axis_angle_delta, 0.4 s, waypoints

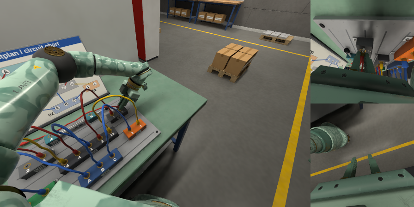R 331 -397 178, 1 1 -100, 75 -66 0, 34. L 476 268 70, -42 49 -76, -76 -65 0, 13. Base. Head 12 47. Camera 142 17 497, 66 14 -74, 21 -98 0

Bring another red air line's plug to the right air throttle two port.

right position: 0.1 0.0 0.0
left position: -0.2 -0.3 -0.2; rotation: -0.89 -0.05 -0.45 0.3; gripper: 0.0
base: 0.0 0.0 0.0
head: -0.1 0.0
